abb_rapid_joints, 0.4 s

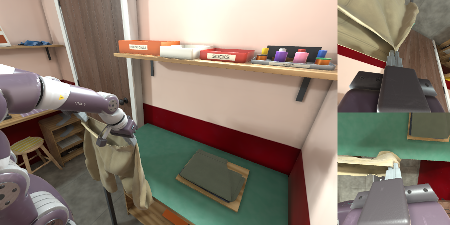R joints -3 -11 7 121 -1 38 -10, 403 -172 326, 42 1 -91, 22 -97 9, 2. L joints -2 -11 8 121 0 37 -164, 406 176 328, 43 -1 -90, -20 97 -11, 2. Torso joints 681. Base. Camera 39 -588 717, 75 50 -43, 55 -83 1
T_ROB_R: MoveAbsJ [-3.1,-11.5,7.4,120.9,-0.8,38.1,-10.0], vmax, fine, tool0;
T_ROB_R: g_MoveTo 2.0;
T_ROB_L: MoveAbsJ [-2.2,-11.5,7.5,120.7,-0.3,37.5,-164.4], vmax, fine, tool0;
T_ROB_L: g_MoveTo 2.1;
Set_torso [680.8];
Set_base [0.0,0.0,0.0];

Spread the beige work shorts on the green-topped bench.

T_ROB_R: MoveAbsJ [-2.7,-3.6,10.9,122.3,-0.8,32.6,-18.2], vmax, fine, tool0;
T_ROB_R: g_MoveTo 0.0;
T_ROB_L: MoveAbsJ [-2.4,-1.6,7.4,124.1,-0.5,31.4,-165.2], vmax, fine, tool0;
T_ROB_L: g_MoveTo 3.0;
Set_base [0.1,0.0,0.0];
